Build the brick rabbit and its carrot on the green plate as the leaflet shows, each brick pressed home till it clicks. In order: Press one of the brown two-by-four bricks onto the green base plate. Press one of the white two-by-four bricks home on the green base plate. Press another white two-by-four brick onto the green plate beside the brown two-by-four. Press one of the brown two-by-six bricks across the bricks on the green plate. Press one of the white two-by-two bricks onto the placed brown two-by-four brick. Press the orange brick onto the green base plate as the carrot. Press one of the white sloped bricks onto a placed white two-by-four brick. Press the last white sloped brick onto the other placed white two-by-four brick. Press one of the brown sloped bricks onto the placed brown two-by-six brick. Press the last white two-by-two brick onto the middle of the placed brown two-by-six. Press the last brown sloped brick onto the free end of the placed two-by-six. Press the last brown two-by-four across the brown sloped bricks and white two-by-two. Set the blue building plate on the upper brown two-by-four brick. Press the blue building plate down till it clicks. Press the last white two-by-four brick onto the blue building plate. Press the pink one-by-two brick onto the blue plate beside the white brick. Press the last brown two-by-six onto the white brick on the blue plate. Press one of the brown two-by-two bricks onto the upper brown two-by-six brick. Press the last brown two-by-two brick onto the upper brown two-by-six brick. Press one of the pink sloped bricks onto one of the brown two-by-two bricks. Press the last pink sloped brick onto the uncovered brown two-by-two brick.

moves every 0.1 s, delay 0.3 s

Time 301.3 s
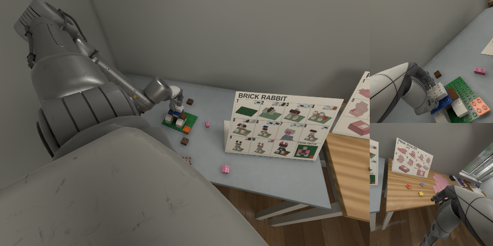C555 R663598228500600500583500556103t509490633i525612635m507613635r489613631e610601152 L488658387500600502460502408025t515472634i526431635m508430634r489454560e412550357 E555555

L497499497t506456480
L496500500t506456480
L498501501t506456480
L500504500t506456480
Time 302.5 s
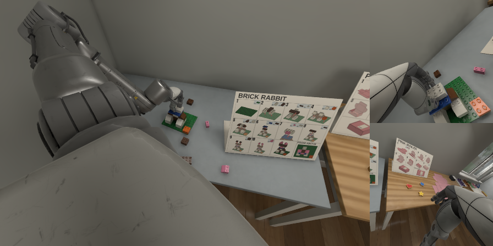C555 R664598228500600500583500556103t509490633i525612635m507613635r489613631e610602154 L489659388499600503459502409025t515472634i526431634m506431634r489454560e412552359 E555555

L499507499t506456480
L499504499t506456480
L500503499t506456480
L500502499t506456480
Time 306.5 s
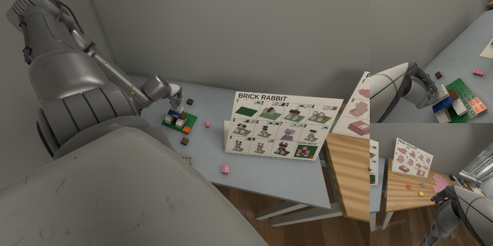C555 R663598228500600500583500556103t509490633i525612635m507613635r489613631e610601152 L488653385500600501460501408002t517459634i525440636m507440635r489456571e412544358 E555555

hold
L499502498
L499506499
L499508499
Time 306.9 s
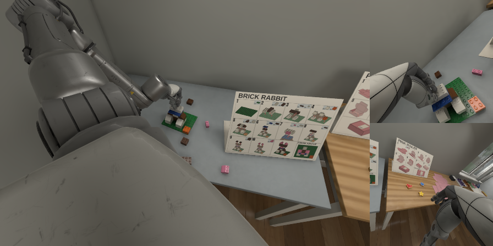C555 R663598228500600500583500556103t509490633i525612635m507613635r489613631e610601152 L487653384500600500460500408003t517459634i525440635m507440635r489456571e412543358 E555555

L500508499
L499511498i501499501
L499514498i501497502
Lm500497503
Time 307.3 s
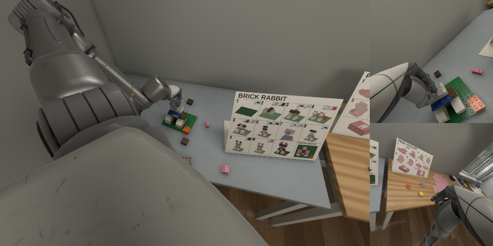C555 R663598228500600500583500556103t509490633i525612635m507613635r489613631e610601153 L488655384500600501460501408002t517459634i525441634m507441634r489456571e412545358 E555555

Lt500496499i501495502m500496503
L498509497t501492498i500497501m500498502r500500498
L498506497t501489496i500498500m500500501r500500497
L498502497t501491497m500500501r500500497
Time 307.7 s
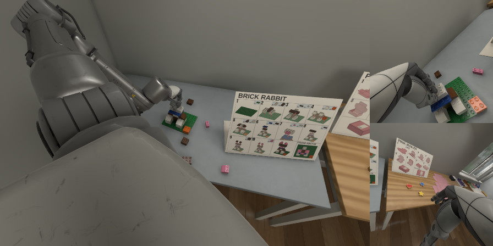C555 R664598228500600500583500556103t509490633i525612635m507613635r489613631e610602153 L488656385500600502460502408000t517460634i524445634m506443632r489456571e412548358 E555555

L499497497t500493498r500500497
L499492498t500491497i500501500m500502500r500500497
L499488498t500495498i500501500m500501499r500500497
L499488498t499506502i501498502m501497502r500500505
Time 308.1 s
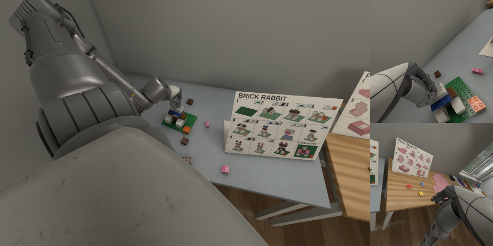C555 R664598228500600500583500556103t509490633i525612635m507613635r489613631e610601152 L487655384500600501460500408000t518454633i525442634m506441634r489456567e411546357 E555555

L500491499i501498501
L500495499
hold
hold
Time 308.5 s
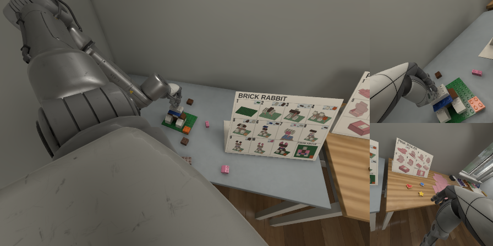C555 R663598228500600500583500556103t509490633i525612635m507613635r489613631e610601152 L487651384500600500460500408001t517457634i526440636m507440635r489457570e412541358 E555555

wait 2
Lt499506501i500493502m499503497
Lt496521503i499476504m498513483
Lt494538501i495460501m499517463
Lt494542497i495460497m502509455
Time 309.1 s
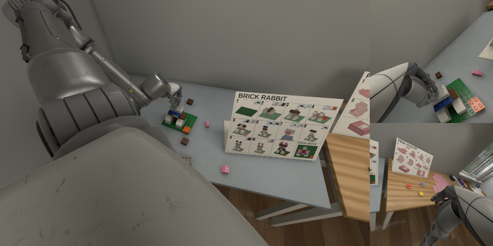C555 R663598228500600500583500556103t509490633i525612635m507613635r489613631e610601152 L487651384500600500460500408003t517459635i526439635m507440635r489456571e412541358 E555555

Lt495530496i492474495m501499466
hold
hold
hold
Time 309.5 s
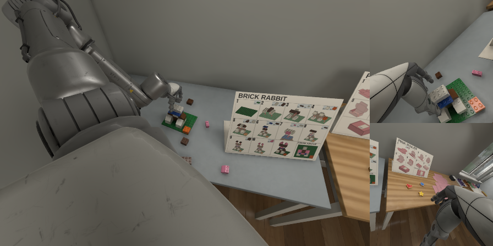C555 R663598228500600500583500556103t509490633i525612635m507613635r489613631e610601152 L487651384500600500460500408060t510501635i521394637m507456589r489456571e412541358 E555555

hold
L503500499500498499500t501495501i500507501
L508502498499496497500t501492501i499511501e503508503
L516505496498493494500t502490501i500512501e503519502
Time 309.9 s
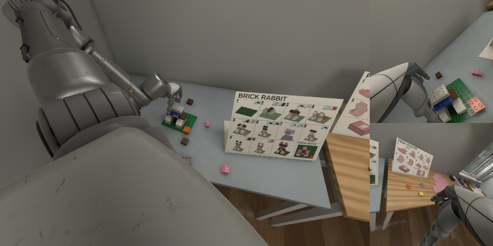C555 R663598228500600500583500556103t509490633i525612635m507613635r489613631e610601152 L487651384500600500460500408073t509510633i517388634m507453580r489456571e412541358 E555555

L523507494497490492500t502490500i500510500
L530510492497487490500t501491500i500510500
L534511491497485489500t502491500i500510500
L536512491498484488500t502491500i500510500
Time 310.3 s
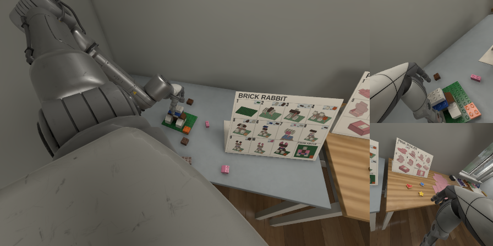C555 R663598228500600500583500556103t509490633i525612635m507613635r489613631e610601152 L492653383505600498466500406057t510500634i516401636m507453580r489456571e413544358 E555555

L536512491499484488500t502491500i500510500
L536513490500484488500t502491500i500505500
L535513490500485488500t501496500i500501500e518555489
L530517491500487489500t500492499i501511498m500500499r500500499e519549488
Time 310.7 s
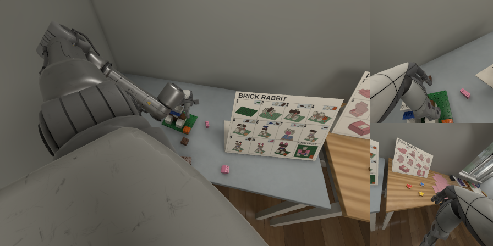C555 R663598228500600500583500556103t509490633i525612635m507613635r489613631e610601152 L509658379524597497490500401036t512487634i516416635m507453580r489456571e415569357 E555555

L524521493501489491500t500503500i500502500m499500500r500501500
L516525494501493494500t500501500i500500501m499500500r500500501
L508524496501496497500t500498500i499497501m500500501r500500501
L502519498t501486498i501513497m501500499r500500499
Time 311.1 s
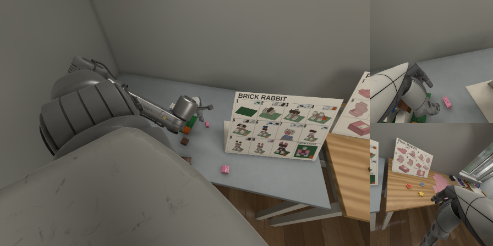C555 R663598228500600500583500556103t509490633i525612635m507613635r489613631e609601152 L521664377537593502507500400025t514480634i517423635m507453580r489456571e420585353 E555555

L500513499t500499500i500500499m501500500r500500499
Lt500498500i500500499
L499501500t499504501i499493501r500500501
Lm499500500
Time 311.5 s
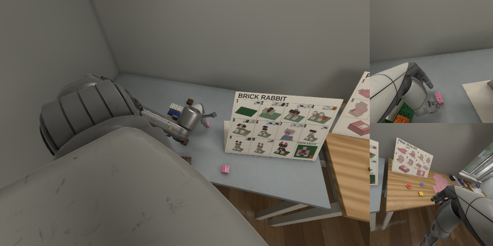C555 R663598228500600500583500556103t509490633i525612635m507613635r489613631e609601152 L525673376540591505512500401017t515474633i517428634m507453580r489457571e425597348 E555555

hold
hold
L501502499
L502506500
L504509500e507505500
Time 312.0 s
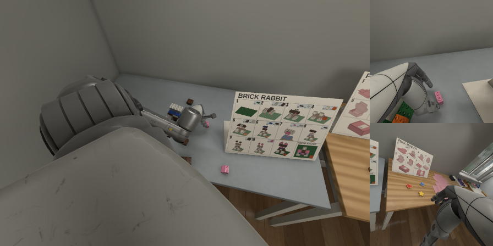C555 R663598228500600500583500556103t509490633i525612635m507613635r489613631e609601152 L525674376540591505512500401025t514478634i516421635m506453580r489457572e425598347 E555555

L505511500e508506500
L505510500500501499500
L504509500
L502506500
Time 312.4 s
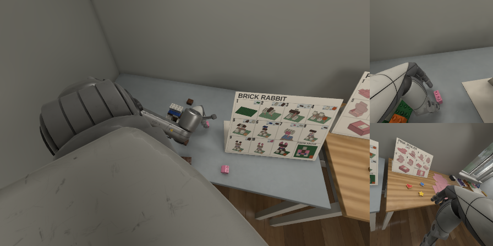C555 R663598228500600500583500556103t509490633i525612635m507613635r489613631e609601152 L526677376540591505512500401025t514478634i516421635m506453580r489457572e427600347 E555555

L502504499
hold
L500500500
hold
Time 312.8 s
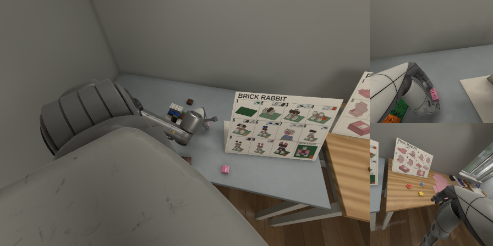C555 R663598228500600500583500556103t509490633i525612635m507613635r489613631e609602152 L527681376541591505511500401025t514478634i516421635m506453580r489457572e428602346 E555555

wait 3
Lt501495500i500502500
L499500499t501494500i500504500
Lt501494500
Lt501495500i500504500
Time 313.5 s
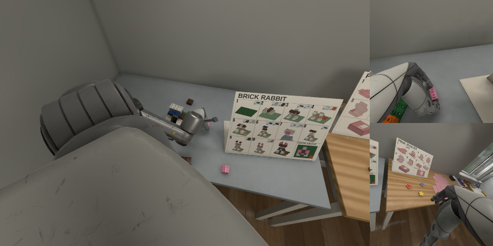C555 R663598228500600500583500556103t509490633i525612635m507613635r489613631e609601152 L528681376541591505511500401025t514478634i516421635m506453580r489457572e429602346 E555555

Lt501496500i500504500
Lt501496500i500504500
Lt500496499i500504499r500500499
Lt501487496i501513497m500500498r500500497
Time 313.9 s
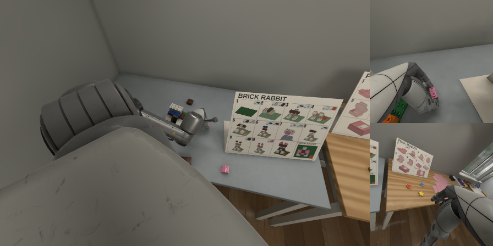C555 R663598228500600500583500556103t509490633i525612635m507613635r489613631e609601152 L528681376541591505511500401015t515471634i517424635m506453580r489457572e429603346 E555555

Lt502478492i503522493m500500496
Lt502476492i503524492r500500497
Lt502476492i504525492m500500497r500500497
Lt502477492m500500497r500500497
L499500500t502477492m500500497r500500497
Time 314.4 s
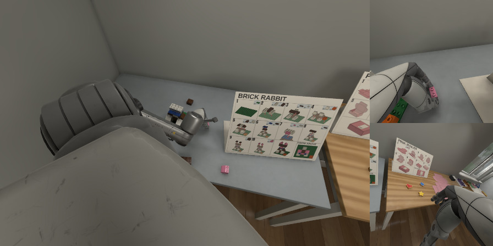C555 R663598228500600500583500556103t509490633i525612635m507613635r489613631e609602152 L528681376541591505511500401012t516468634i516426635m506453578r489457569e429603346 E555555

Lt502476492i502524492m500500497r500499497
Lt502476492m501500497r500499497
L500499499t502476492m501500497r500499497
L500497499t502476492m500499497
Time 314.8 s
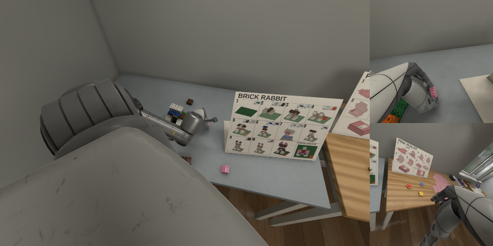C555 R663598228500600500583500556103t509490633i525612635m507613635r489613631e609601152 L528681376541591505511500401012t516468634i518426635m506453573r489457565e429603346 E555555

L500493499t502476492r500499498
L499485500t502476492m500499498
L499477499t502476492m500499499r500498499
L498470500500499500500t502476492e497484511
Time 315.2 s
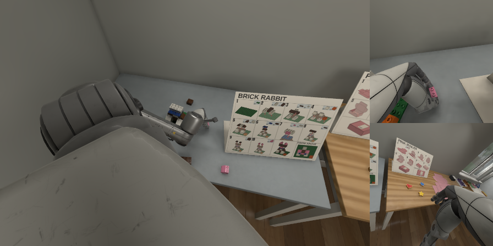C555 R663598228500600500583500556103t509490633i525612635m507613635r489613631e609602152 L528681376541591505511500401012t516468634i516427635m507453569r489455562e429603346 E555555

L498465501500498500500t501476492e496481513
L494465506500496500500t501476492
L488470511500492500500t501476492
L481477517500488501500t501476492
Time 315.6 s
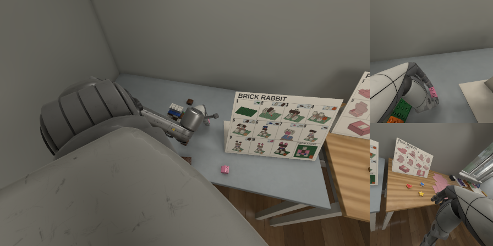C555 R663598228500600500583500556103t509490633i525612635m507613635r489613631e609602152 L527671377541591505513500401013t516468634i516427635m507452568r489453560e426596350 E555555

L477482521500484500500t501476492e495490503
L474484522500482500500t501476492e495491502
L473486519500481500500t501476492e495493501
L471487514500480501500t501476492e495496499
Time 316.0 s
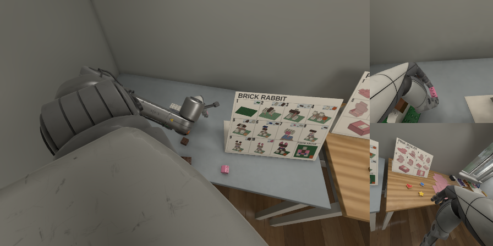C555 R663598228500600500583500556103t509490633i525612635m507613635r489613631e609601152 L522660382540591510525500403013t516468634i516427635m507451568r489453560e423590352 E555555

L471486509501480501500t501476492e495498498
L472486504501480500500t501476492
L472487498501481500500t501476492
L472487492500481500500t500476492e493516485
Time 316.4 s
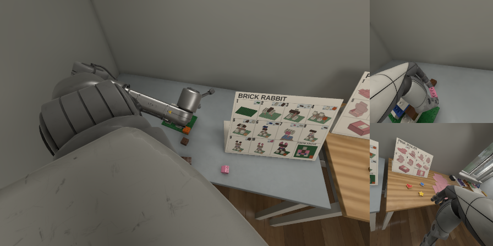C555 R663598228500600500583500556103t509490633i525612635m507613635r489613631e609601152 L511654390536591520550499413013t516468634i516427635m507451568r489453560e420588351 E555555

L471487486500480501500t500476492e493520482
L470487482500480501500t500476492e494519482
L471487478500481501500t500476492e495520480
L474491477500482500500t500476492
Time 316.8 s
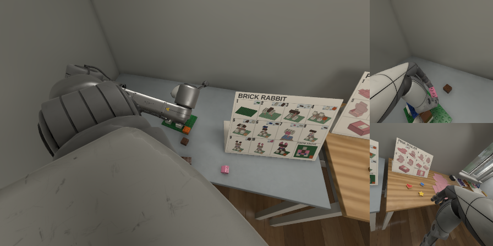C555 R663598228500600500583500556103t509490633i525612635m507613635r489613631e609601152 L501650390531591528568499427013t516468634i516427635m507451568r489453560e417589348 E555555

L478498479500485500500t500476492e499512488
L484507484500489501500t500476492e499505495
L491516491501494501500t500476492e502512491
L496522496t500476492e504521483
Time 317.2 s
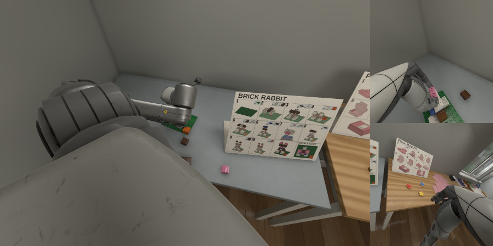C555 R663598228500600500583500556103t509490633i525612635m507613635r489613631e609601152 L488645381521591535587499450013t516468634i516427635m507451568r489453560e413597339 E555555

L498523498500499500500t500476492e504524479
L499518498t500476492e504520482
L499513498t500476492e504515486
L500507499t499476492e503510491
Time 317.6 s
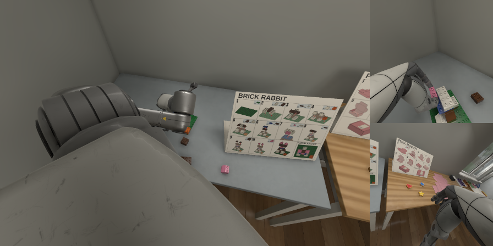C555 R663598228500600500583500556103t509490633i525612635m507613635r489613631e609601152 L484651378518591537590500457013t516468634i516427635m507451568r489453560e414603333 E555555

Lt499476492
Lt499476492
Lt499476492
Lt499476492
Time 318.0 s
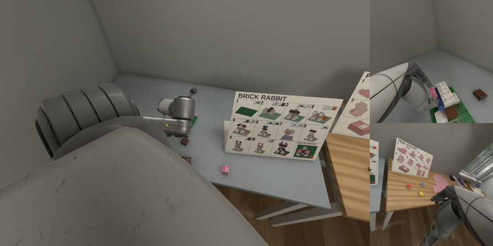C555 R663598228500600500583500556103t509490633i525612635m507613635r489613631e609601152 L484656378518591537590500457013t516468634i516427635m507451568r489453560e414608329 E555555

Lt499476492
Lt499476492i504525492
Lt499476492
Lt499476492
L500500500t499476492
L501501501t499476492e503505497
L502502502501501500500t499476492e505509494
L503503503t499476492e505510493
L502502502t498476492e505509493
